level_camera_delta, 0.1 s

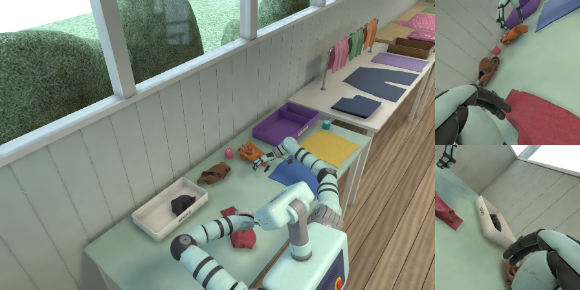R 177 1151 1318, -40 91 -10, -89 -41 -22, 53, tips 13 6 104, 18 72 105, 4 72 105. L 54 1167 964, -2 100 10, 16 10 -98, 57, tips 13 -4 105, 18 -74 105, 3 -74 105. Base. Camera 1267, -3 59 80, 100 5 0

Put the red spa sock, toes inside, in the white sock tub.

R500500500500500500501t500499500i500500500m500500500 L498515515498494499499t500499500m500500500 B500500500
